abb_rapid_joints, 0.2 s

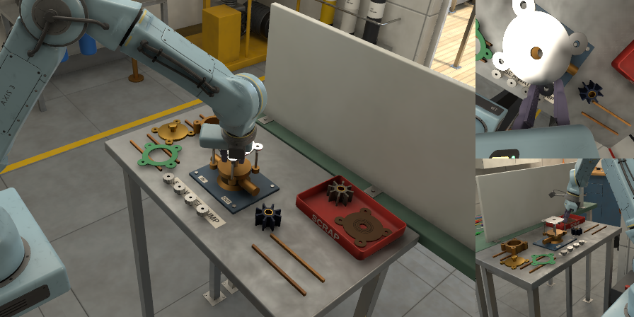R joints 15 30 -20 97 19 66 64, 555 -204 114, 25 25 -94, 70 -71 0, 24. Torso joints 478. Base. Camera 31 -811 717, 52 61 -60, 78 -63 4
MoveAbsJ [15.2,29.5,-20.1,96.8,18.6,65.9,63.9], vmax, fine, tool0;
g_MoveTo 24.2;
Set_torso [478.4];
Set_base [0.0,0.0,0.0];

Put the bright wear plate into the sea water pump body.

MoveAbsJ [15.4,29.8,-19.9,97.3,19.3,65.1,63.5], vmax, fine, tool0;
g_MoveTo 12.2;
Set_base [0.1,0.0,0.0];
